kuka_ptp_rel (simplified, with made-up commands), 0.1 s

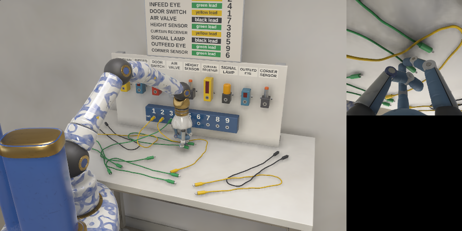R joints 25 48 -22 79 19 58 61, 492 -343 24, -1 1 -100, -36 -93 0, 13, tips 0 28 99, 8 1 141, -7 -2 142. Torso joints 509. Base. Camera -869 -344 781, 91 2 -41, 2 -100 -2

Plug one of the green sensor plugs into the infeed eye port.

PTP_REL {A1 -0.16, A2 -1.56, A3 0.02, A4 -0.22, A5 -0.79, A6 1.55, A7 -1.15}
GRIP(11.5)
